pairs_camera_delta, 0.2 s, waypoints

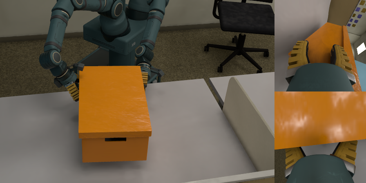R -246 -5 1815, 52 63 57, 10 62 -78, 87. L 22 -9 1882, -6 84 -53, 9 -53 -84, 57. Camera 1272, 5 -79 -61

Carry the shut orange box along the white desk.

R: position x=-43 y=-5 z=+6 rotation rx=-0.1 ry=+0.6 rz=+0.1 grip=-1 | L: position x=-69 y=-5 z=-3 rotation rx=-0.4 ry=+1.7 rz=+1.9 grip=-1
